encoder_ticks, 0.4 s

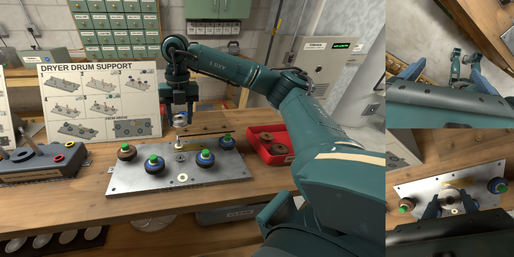R joints 98 53 -79 97 -82 107 -106, 463 -272 125, -1 0 -100, -48 -88 1, 50. L joints -6 132 43 106 141 -104 42, 309 271 302, 0 1 -100, 0 -100 -1, 110. Torso joints 257. Base. Head -37 34. Camera 100 -53 383, 66 -49 -56, -60 -80 0
3165,2648,1149,3155,1110,3266,847,50,1983,3546,2538,3258,3651,867,2521,110,257,0,0,2048,1631,2439

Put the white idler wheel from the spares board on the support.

3155,2638,1149,3177,1111,3253,872,40,1983,3546,2538,3258,3651,868,2521,110,257,0,0,2048,1632,2439
